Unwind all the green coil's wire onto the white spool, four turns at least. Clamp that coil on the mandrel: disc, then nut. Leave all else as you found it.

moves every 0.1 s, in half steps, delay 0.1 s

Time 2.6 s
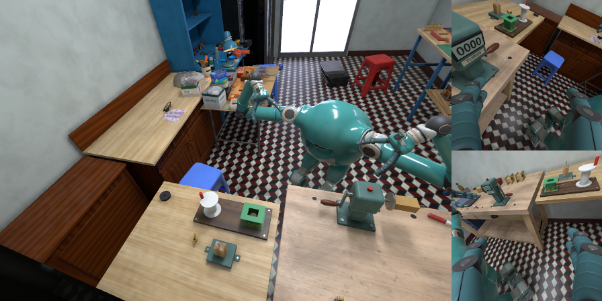C543 R535660483516551416404527498126t500425646i512574647m488574647e506698555 L628667397421561504490481598126t500575645i512426647m488426647e710692373

hold
R500496500 L500496500
R502488501e502488504 L502488501e495492496
R502478501e505478507 L502478501e493482496
R502468501e506468508 L502468501e494470498
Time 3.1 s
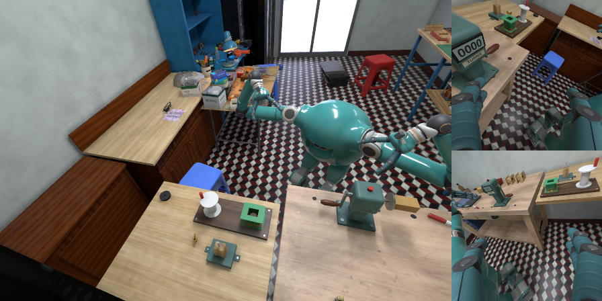C543 R536658483516551416404527498126t500425646i512574647m488574647e506697555 L628665397421561504490481598126t500575645i512426647m488426647e710691372

R502460501e505460507 L502460501e497460497
R500452500499500502500e507452511 L500452500e494454498
R500446500e507446511 L500448500499500502500e497450500
R500452500e505452507 L500454500e502454501
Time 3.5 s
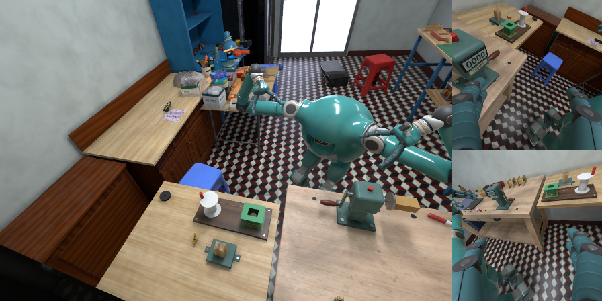C543 R536647483516551415403526498126t500425646i512574647m488574647e508685558 L628654398421561504490481598126t500575645i512426647m488426647e709680372

R500458500e505458504 L500458500e499458502
R500458500e505458504 L500456500e499456502
R502456501e505456504 L500456500e500456503
R502460501e505460504 L500460500e502460501
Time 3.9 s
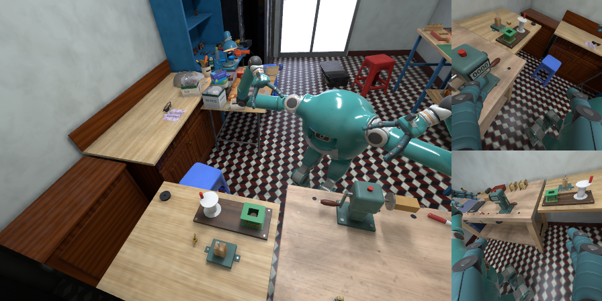C543 R536639483516551416403526498126t500425646i512574647m488574647e509677558 L628645398421561503490481598126t500575645i512426647m488426647e709673372

R500454500e505456507 L500454500e499454502
R500454500e506454505 L500454500e500454503
R500454500e506456505 L502456501e503456503
R500456500e505456504 L502456501e505456504
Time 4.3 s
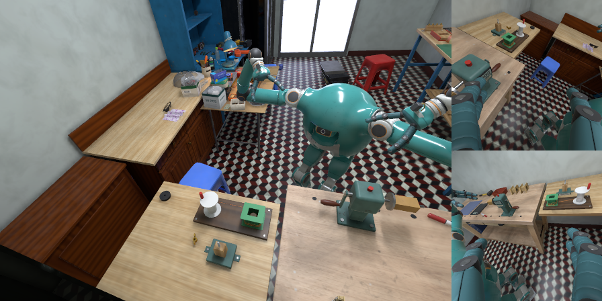C543 R536629484516551416403526498126t500425646i512574647m488574647e510668559 L628635398421561503490481598126t500575645i512426647m488426647e709663373

R500460500e505462504 L500462500e503462503
R502458501e506460505 L500458500e502460504
R502454501499500502500e508456506 L500454503499500502500e503456505
R500456500e508456506 L502456501e505456507
